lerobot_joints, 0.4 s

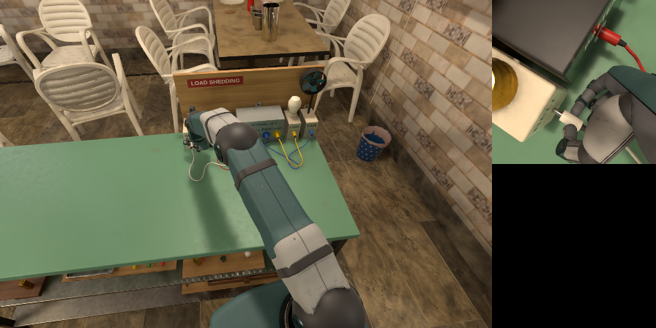R joints -13 65 58 35 120, 791 190 41, 45 63 -63, 0 -71 -71, 7, tips 17 31 106, 19 60 108, 7 45 63. Torso joints 600. Base. Head -15 49. Camera 16 153 769, 64 -17 -75, -26 -97 0
{"j1.pos": -12.9, "j2.pos": 65.3, "j3.pos": 57.8, "j4.pos": 35.4, "j5.pos": 120.4, "grip.pos": 7, "thumb_x.pos": 16.9, "thumb_y.pos": 30.9, "thumb_z.pos": 106.4, "index_x.pos": 19.0, "index_y.pos": 60.2, "index_z.pos": 108.2, "middle_x.pos": 6.7, "middle_y.pos": 45.1, "middle_z.pos": 62.9, "t1.pos": 599.6, "forward.pos": 0.0, "left.pos": 0.0, "turn_left.pos": 0.0, "pan.pos": -15.1, "tilt.pos": 48.6}

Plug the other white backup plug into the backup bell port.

{"j1.pos": -13.4, "j2.pos": 62.4, "j3.pos": 63.7, "j4.pos": 32.5, "j5.pos": 120.8, "grip.pos": 3, "thumb_x.pos": 17.9, "thumb_y.pos": 34.9, "thumb_z.pos": 107.0, "index_x.pos": 19.1, "index_y.pos": 56.9, "index_z.pos": 108.2, "middle_x.pos": 5.7, "middle_y.pos": 44.1, "middle_z.pos": 73.9, "t1.pos": 599.6, "forward.pos": -0.1, "left.pos": 0.0, "turn_left.pos": 0.0, "pan.pos": -15.1, "tilt.pos": 48.6}
